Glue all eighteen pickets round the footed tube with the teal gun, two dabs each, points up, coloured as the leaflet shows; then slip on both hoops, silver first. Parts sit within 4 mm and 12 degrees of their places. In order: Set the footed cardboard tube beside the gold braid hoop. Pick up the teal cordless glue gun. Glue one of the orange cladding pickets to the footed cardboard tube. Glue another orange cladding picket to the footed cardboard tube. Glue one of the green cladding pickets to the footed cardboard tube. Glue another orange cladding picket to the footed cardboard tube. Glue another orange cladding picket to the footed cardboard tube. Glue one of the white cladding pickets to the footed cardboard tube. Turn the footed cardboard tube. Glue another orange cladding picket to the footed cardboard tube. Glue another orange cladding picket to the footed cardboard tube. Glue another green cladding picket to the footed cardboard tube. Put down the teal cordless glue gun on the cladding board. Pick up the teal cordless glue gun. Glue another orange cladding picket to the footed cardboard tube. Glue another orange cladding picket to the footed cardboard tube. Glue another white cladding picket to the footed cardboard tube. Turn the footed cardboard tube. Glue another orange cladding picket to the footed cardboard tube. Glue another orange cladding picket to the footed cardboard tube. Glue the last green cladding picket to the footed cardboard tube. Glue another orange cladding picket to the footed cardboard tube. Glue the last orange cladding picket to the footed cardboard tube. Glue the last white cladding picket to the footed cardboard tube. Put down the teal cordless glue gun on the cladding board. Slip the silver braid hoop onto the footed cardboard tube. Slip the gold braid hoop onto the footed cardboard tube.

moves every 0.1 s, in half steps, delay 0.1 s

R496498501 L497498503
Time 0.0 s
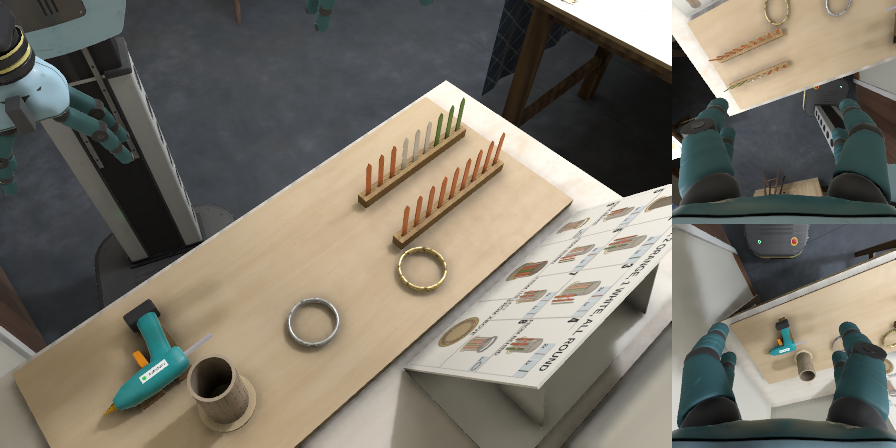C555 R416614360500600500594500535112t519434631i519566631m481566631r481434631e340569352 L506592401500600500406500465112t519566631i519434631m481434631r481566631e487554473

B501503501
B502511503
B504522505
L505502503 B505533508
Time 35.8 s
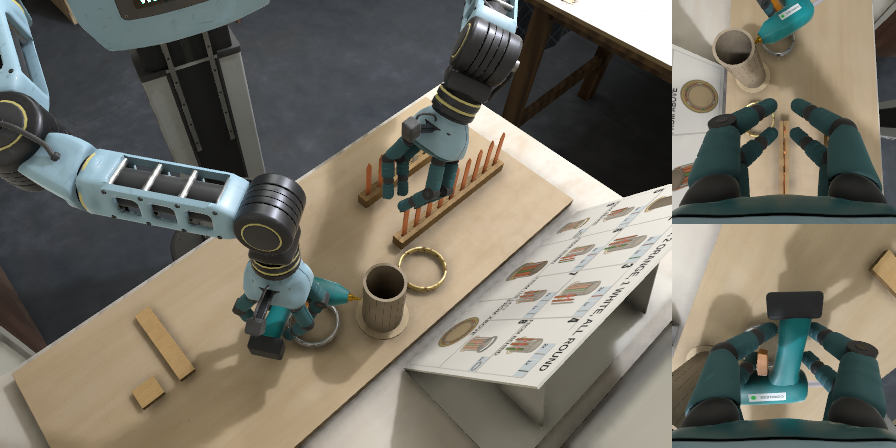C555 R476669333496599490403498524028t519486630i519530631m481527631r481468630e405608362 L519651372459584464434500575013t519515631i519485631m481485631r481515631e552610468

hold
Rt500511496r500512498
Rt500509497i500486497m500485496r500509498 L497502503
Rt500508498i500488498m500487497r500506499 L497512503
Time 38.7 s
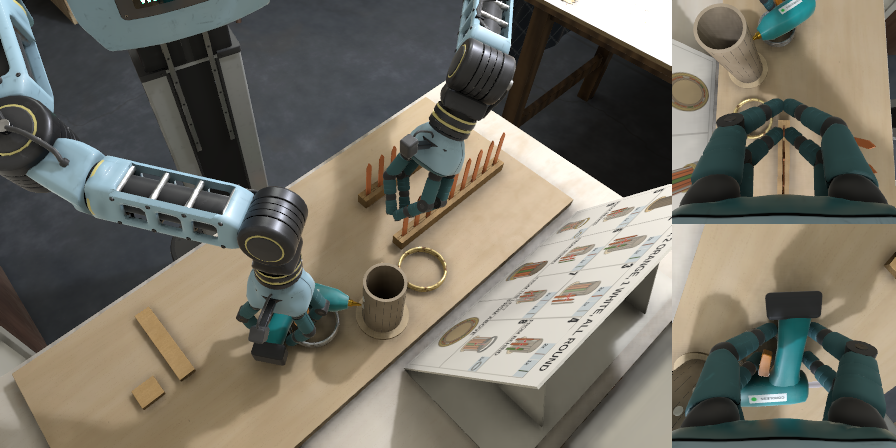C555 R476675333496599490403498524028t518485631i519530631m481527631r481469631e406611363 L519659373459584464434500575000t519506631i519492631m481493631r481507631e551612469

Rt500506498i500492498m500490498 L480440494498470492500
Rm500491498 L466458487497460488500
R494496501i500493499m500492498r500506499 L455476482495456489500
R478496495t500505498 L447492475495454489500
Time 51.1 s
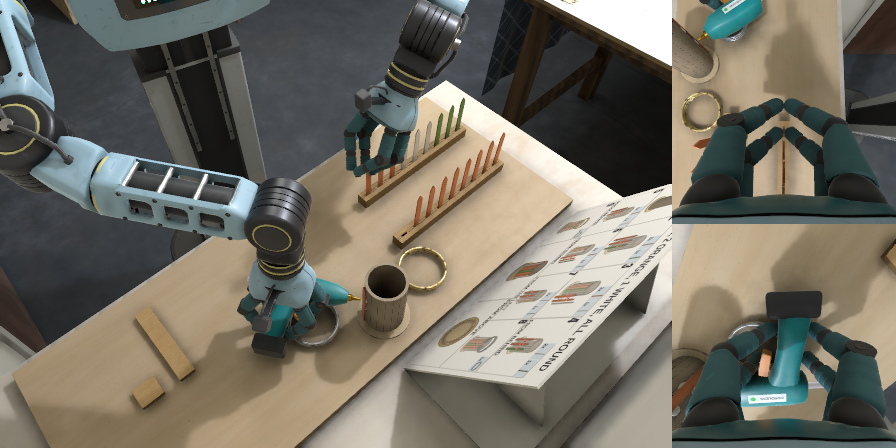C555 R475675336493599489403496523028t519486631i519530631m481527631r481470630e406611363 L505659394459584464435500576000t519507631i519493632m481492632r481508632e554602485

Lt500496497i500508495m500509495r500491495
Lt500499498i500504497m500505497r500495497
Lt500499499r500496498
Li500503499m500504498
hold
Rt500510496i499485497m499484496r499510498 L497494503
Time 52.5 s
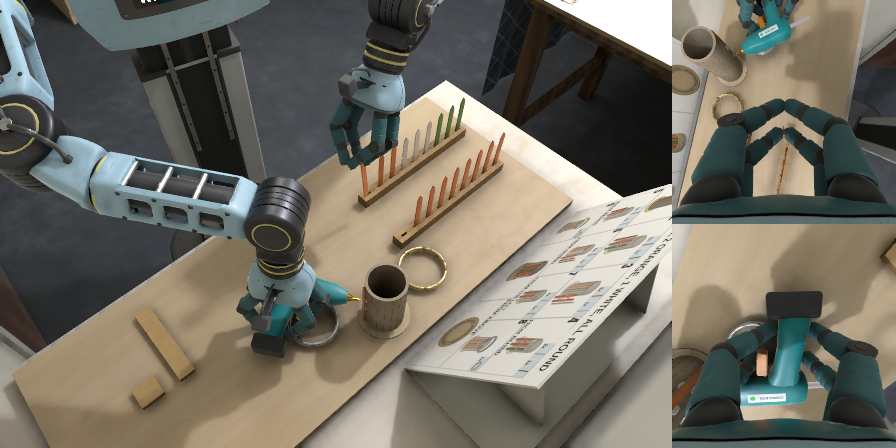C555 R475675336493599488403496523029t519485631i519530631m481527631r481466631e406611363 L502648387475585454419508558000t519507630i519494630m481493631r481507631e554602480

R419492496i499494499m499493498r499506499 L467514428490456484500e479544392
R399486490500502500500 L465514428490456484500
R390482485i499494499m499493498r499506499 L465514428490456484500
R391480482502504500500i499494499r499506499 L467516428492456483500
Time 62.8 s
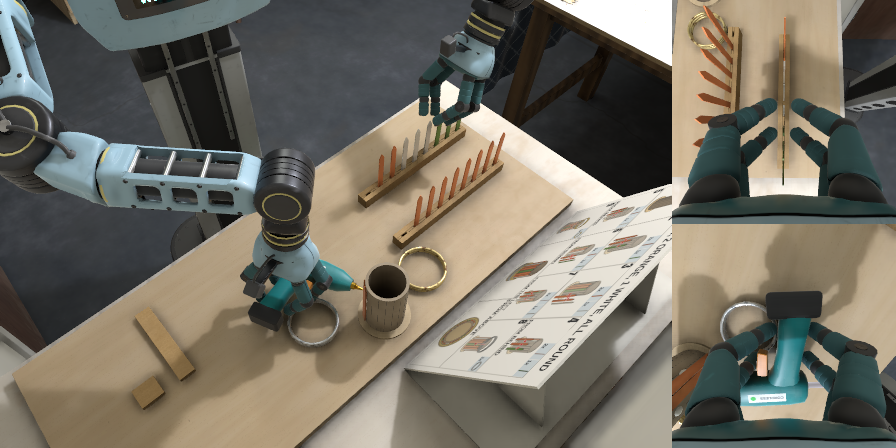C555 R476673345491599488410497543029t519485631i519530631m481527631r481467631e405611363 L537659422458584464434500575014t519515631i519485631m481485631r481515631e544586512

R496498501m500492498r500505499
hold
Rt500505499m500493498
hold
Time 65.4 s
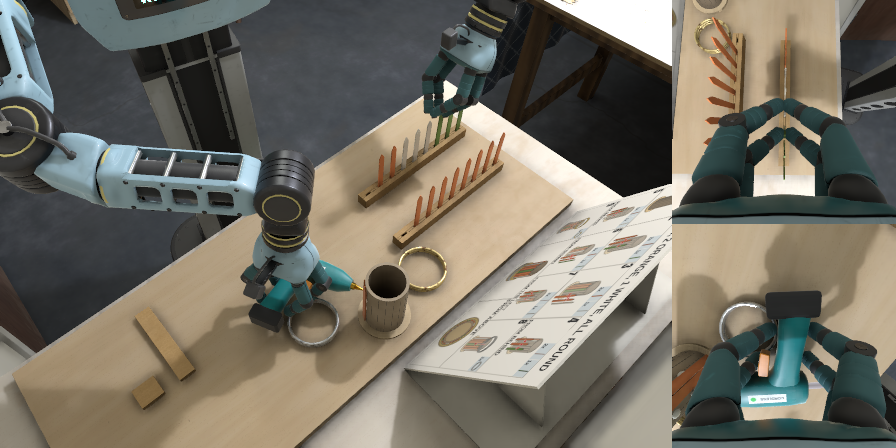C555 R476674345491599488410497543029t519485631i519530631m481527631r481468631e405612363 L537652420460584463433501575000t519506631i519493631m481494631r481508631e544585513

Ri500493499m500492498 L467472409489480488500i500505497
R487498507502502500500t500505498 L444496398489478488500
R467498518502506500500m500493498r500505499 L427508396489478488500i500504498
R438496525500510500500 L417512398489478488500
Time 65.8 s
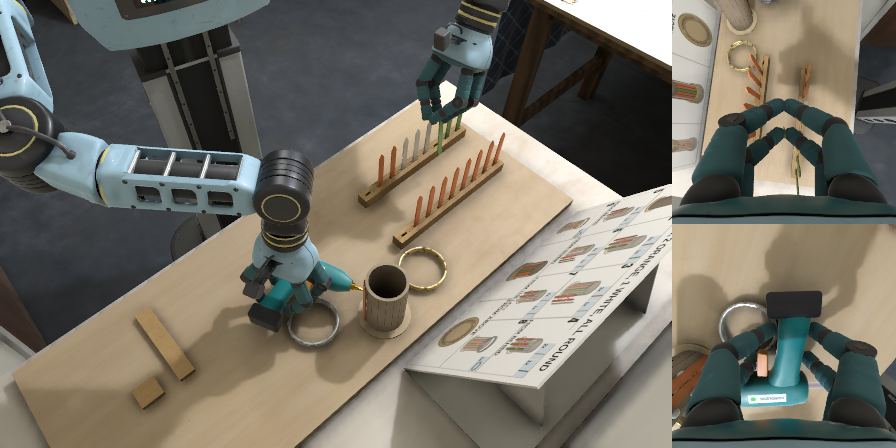C555 R475674345491599488410497543029t519485631i519531631m481527631r481467631e403612362 L532648405471585456425509566000t519506630i519494631m481494631r481508631e549589503

R413494522500514500500i500494498 L411512401489478488500
R396490514500516500500 L410512402489478488500
R390488503502518500500i500494499 L410512402489478488500t500498499e520548372
R399488497502518501500e408504495 L411512401489478486500
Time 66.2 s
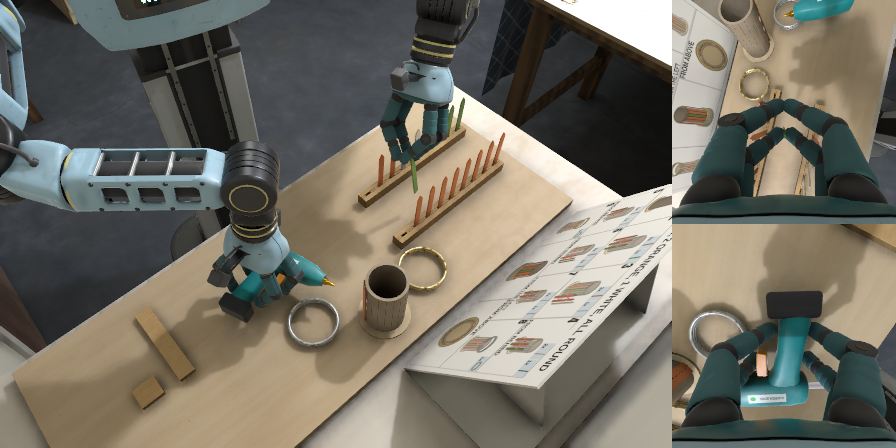C555 R463673348491599488413498549029t519485631i519531631m481528631r481466630e392613359 L520650389481584449419516557000t519506630i519494631m481494631r481508631e554595490

R413492496502516501500e424504499 L414512403489480486500
R438494498 L422512411489480488500
R465496500500506502500 L434510427489484490500
L453508449492488494500i500503498
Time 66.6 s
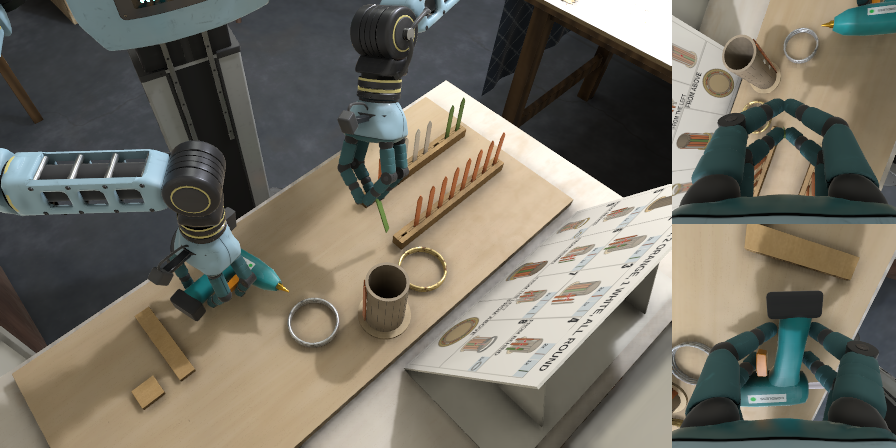C555 R447671347490599490418498557030t519485631i519531631m481528631r481466630e376613359 L504652370495582442414526544000t519507630i519494631m481494631r481508631e552605461

hold
hold
hold
L499500502
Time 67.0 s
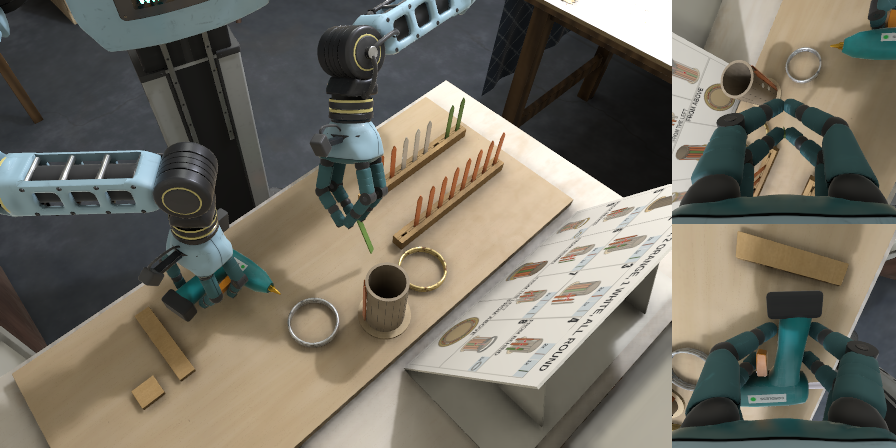C555 R446671347489599490419497558030t519485631i519531631m481528631r481466630e376613359 L500653365499580440413529540000t519506630i519493630m481494631r481508631e551607456

hold
hold
hold
hold
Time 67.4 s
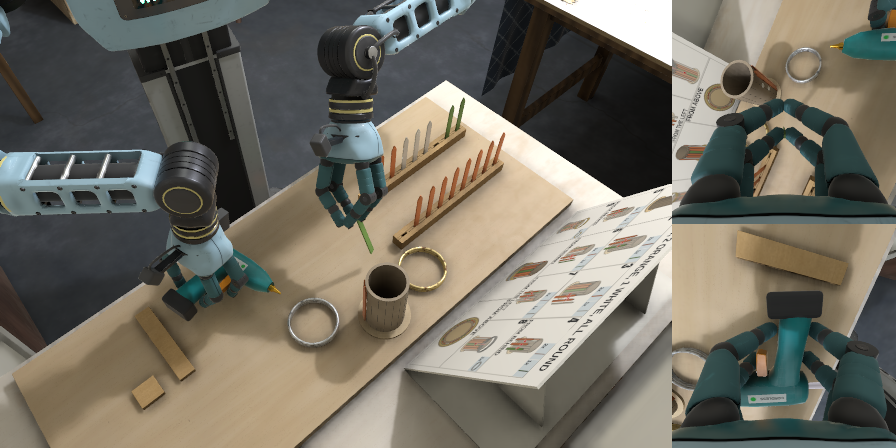C555 R446671347489599490419497558030t519485631i519531631m481528631r481466630e376613359 L500653365499580440413529540000t519506630i519493630m481494631r481508631e551607456

L501500504
hold
hold
hold
L495506479
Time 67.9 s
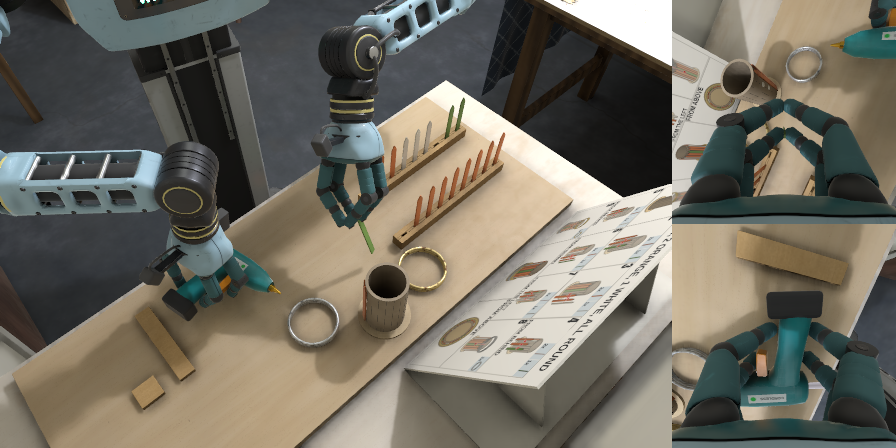C555 R446671348489599490419497558030t519485631i519531631m481528631r481466630e376613359 L500653366499580440413529540000t519506630i519493630m481494631r481508631e551607457

L494512454
L488516431
L484516424
R499498502 L483514428e469508437
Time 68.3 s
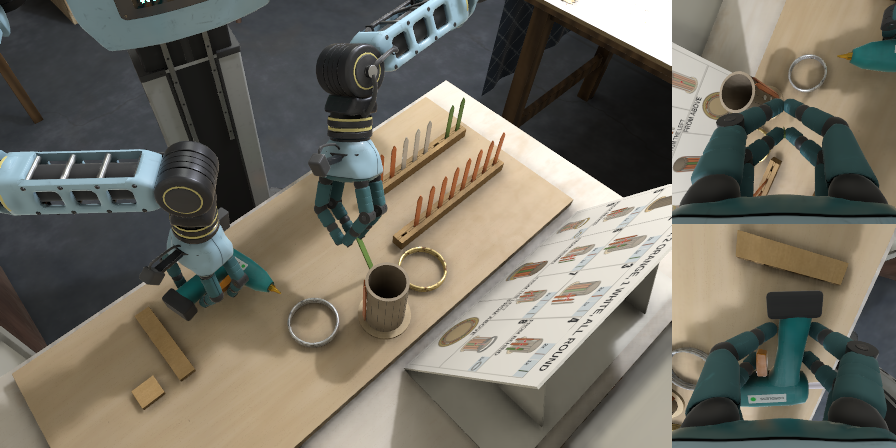C555 R446671347489599490419497558030t519485631i519531631m481528631r481466630e376613359 L499656356499580441413529540000t519506630i519493630m481494631r481508631e547610448

L486512440
L492508457
L496506472
L498506484
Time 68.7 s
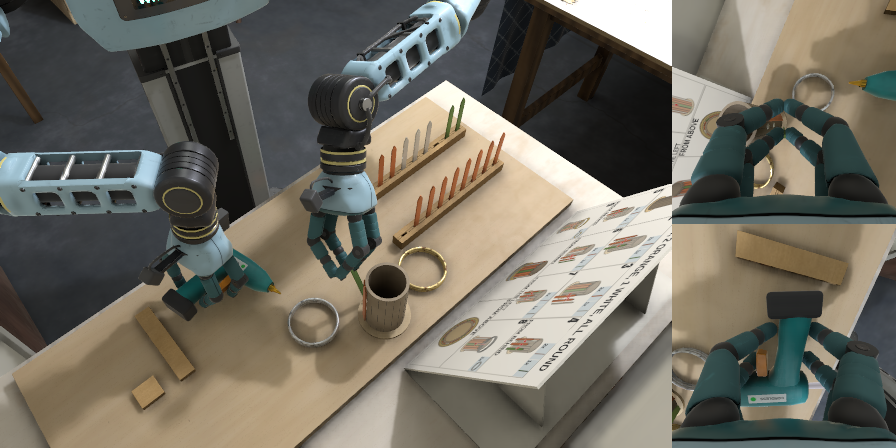C555 R446671348489599490419497558030t519485631i519531631m481528631r481466630e376613359 L497658347499580441413529540000t519506630i519493630m481494631r481508631e544610442

R500498502 L498506492
L501504496
L502502500500500498500i500503499
L499500502496500493500t500502500i500499500m500500499r500500499
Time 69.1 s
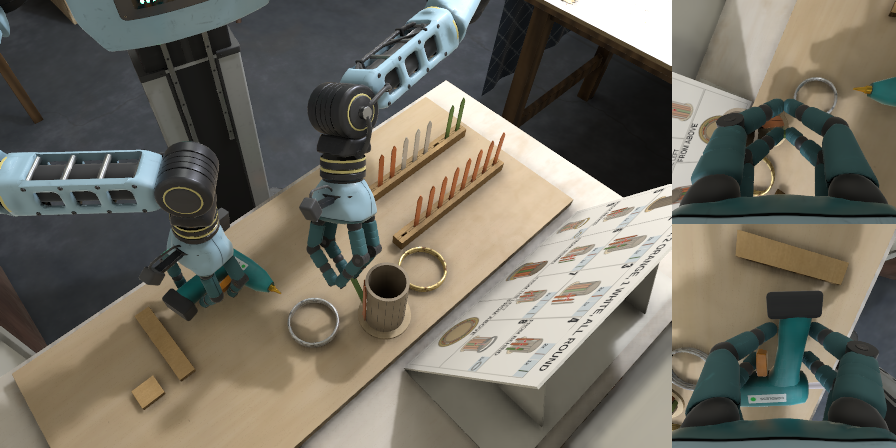C555 R446671348489599490419497558030t519485631i519531631m481528631r481466630e376613359 L497659345499580440413529540000t519506630i519493630m481494631r481508631e542611440

L495500505492500485500t500510501i500491501m500492500r500507500
L491498504487500472500t500514501i500486501m500487501r500511501
L491496504483500463500t500512501m500488501r500510501
L491492504480500457500
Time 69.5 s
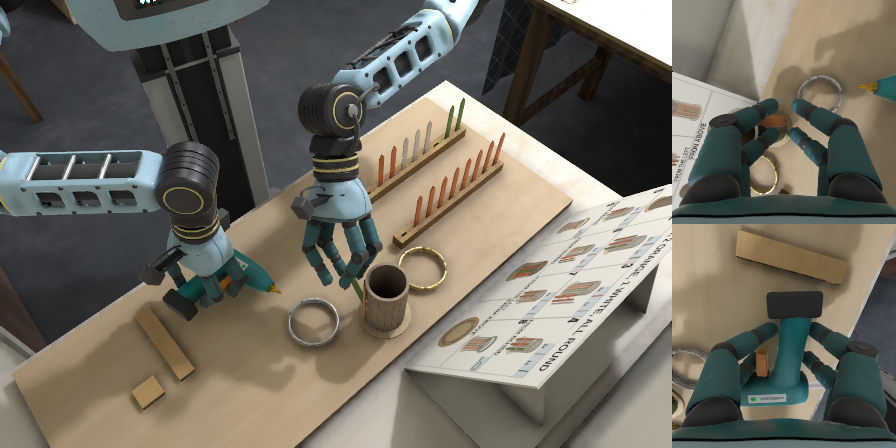C555 R446672348489599490419497558030t519485631i519531631m481528631r481466630e376613359 L497659345507577437417540539017t519517631i519484631m481485631r481515631e542611440

L493492506479498455500t500502500r500503500e482504477
L495492505479498455500e482502475
L499490502480500459500
L508490498487500472500t500499500i500501500
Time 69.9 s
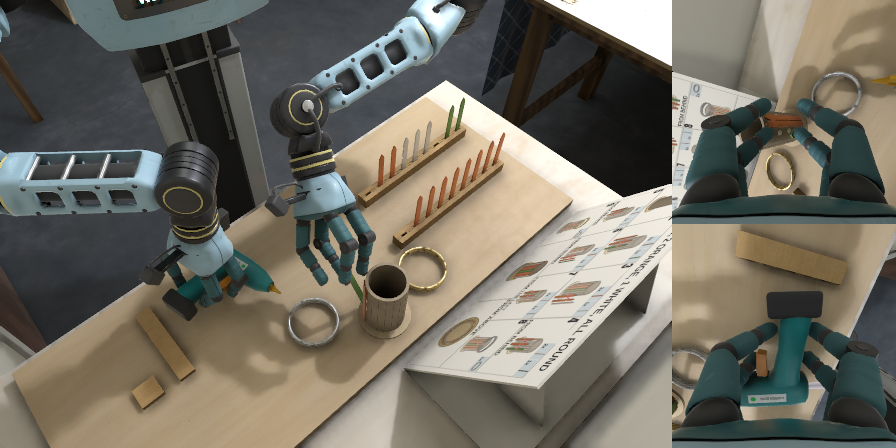C555 R446672348489599490419497558030t519485631i519531631m481528631r481466630e376613359 L496657346528562427432567531026t519521631i519479631m481480631r481520631e538612435

L519492494
L526494490
L528494489500500498500
L521496493
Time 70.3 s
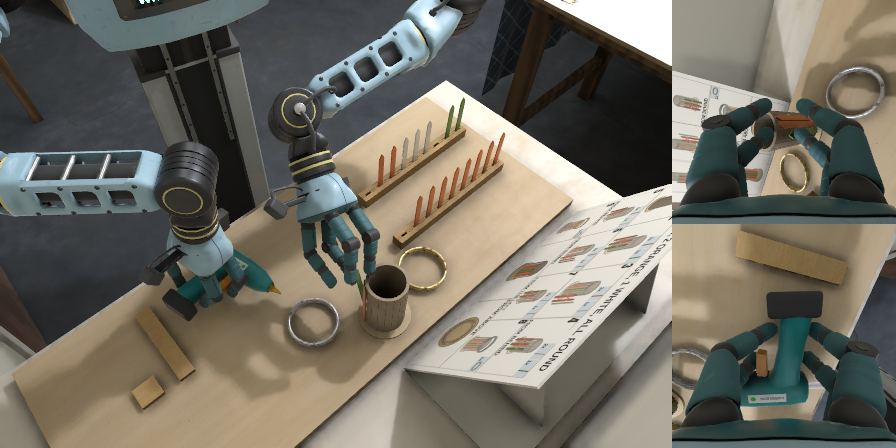C555 R446671348489599490419497558030t519485631i519531631m481528631r481466630e376613359 L500656344532559425437572529024t519520631i519480631m481480631r481520631e539612436

L514496497
L508498498
L504498499
L504498499
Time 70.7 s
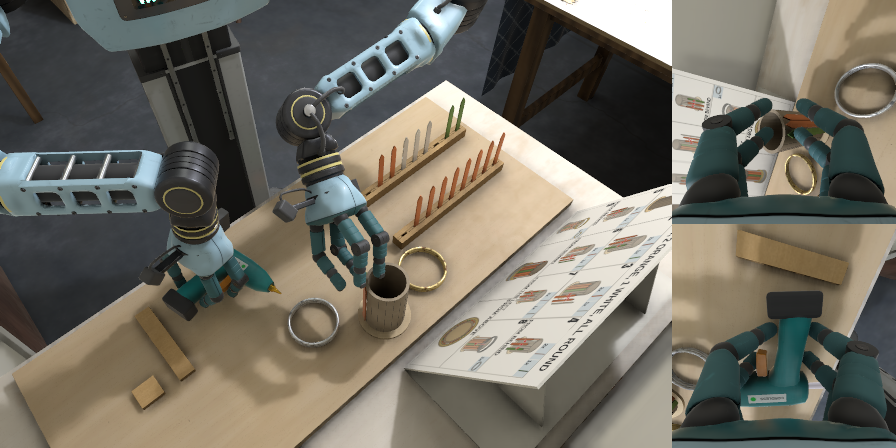C555 R446671348489599490419497558030t519485631i519531631m481528631r481466630e376613359 L502656343532558425437572529024t519520631i519480631m481480631r481520631e539611436

L504498501
hold
hold
hold
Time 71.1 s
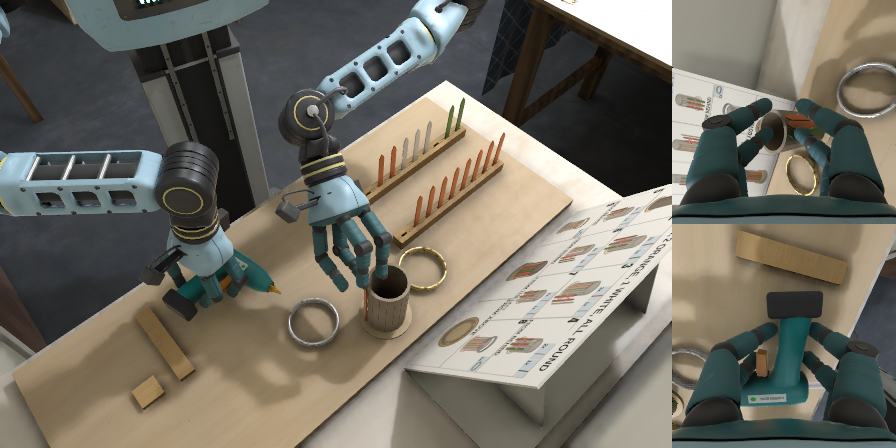C555 R446671348489599490419497558030t519485631i519531631m481528631r481466630e376613359 L503656343532558425437572529024t519520631i519480631m481480631r481520631e540611436

hold
L494480510506504509500t500498499i500503499m500504499r500497499
L490462519512510518500t500494498i500508497m500509497r500492497
L502458536518516527500t500495500i500504500m500504500r500495500
L520470553523520530500t500498499i500503499m500503499r500497499e550458564
L539484563524520533500t500499501i500500501m500499501r500500501
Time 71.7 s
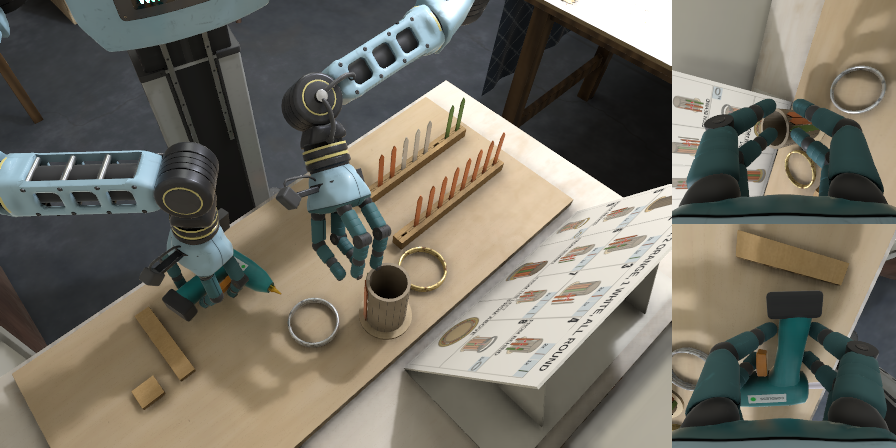C555 R446672347489599490419497558030t519485631i519531631m481528631r481466630e376613359 L502652345524565428433565536014t519516630i519485630m481486630r481515630e543608439

R503498505 L546492567524520533500t500498499i500503499m500504499r500497499
R526496515500504500500 L550496566524520533500t500502501i500498501m500499501r500502501
R554494529500510500500 L550498564524520533500t500498499i500504499m500504499r500496499
R586492544500516500500 L550500564524520533500t500502501i500498501m500498501r500502501
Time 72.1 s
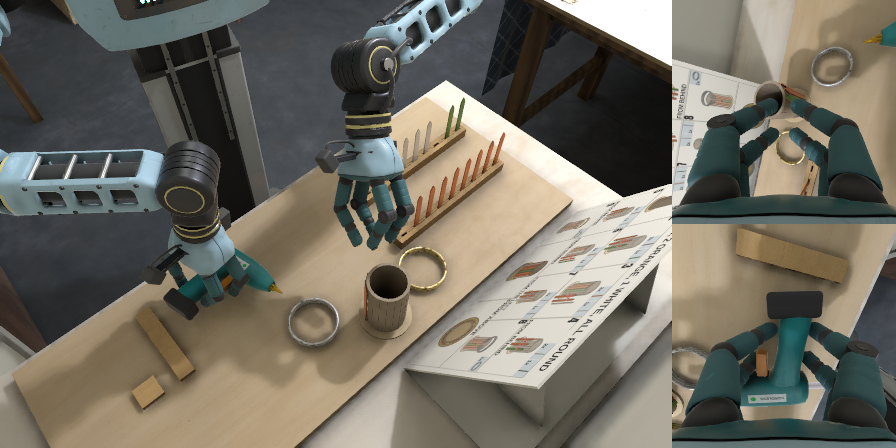C555 R447672348489599490419497558030t519485631i519531631m481528631r481466630e377613359 L509650356502577436428545553012t519515630i519486630m481487630r481514630e551602454

R607492555500520500500 L552500564524520533500t500498499i500503499m500504499r500496499
R618492557498522500500 L552500564524520533500t500501501i500498501m500497501r500502501
R618492549498520500500 L551500562524520533500m500498501
R600492522498514500500 L547502561524520531500
